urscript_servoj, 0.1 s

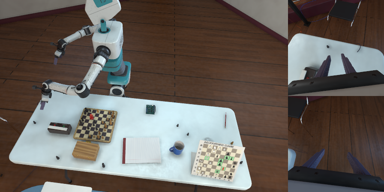R joints 66 14 -75 77 -141 82 68, 618 -62 880, 46 -6 -88, -13 -99 0, 96. L joints 41 74 -51 94 -122 61 45, 530 513 882, 44 17 -88, 36 -93 0, 44. Torso joints 396. Base. Camera -344 1371 2173, 3 -64 -77, -100 -9 4
servoj([1.1523, 0.2389, -1.3090, 1.3491, -2.4533, 1.4392, 1.1930]) # right
rq_move(63) # right
servoj([0.7227, 1.2942, -0.8951, 1.6485, -2.1357, 1.0612, 0.7783]) # left
rq_move(167) # left
set_torso([0.396])
set_base([0.000, 0.000, 0.0000])

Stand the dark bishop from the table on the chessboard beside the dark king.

servoj([0.6566, 1.4059, -0.8888, 1.6565, -2.1027, 0.9937, 0.8346]) # left
set_base([0.000, 0.000, 0.0001])
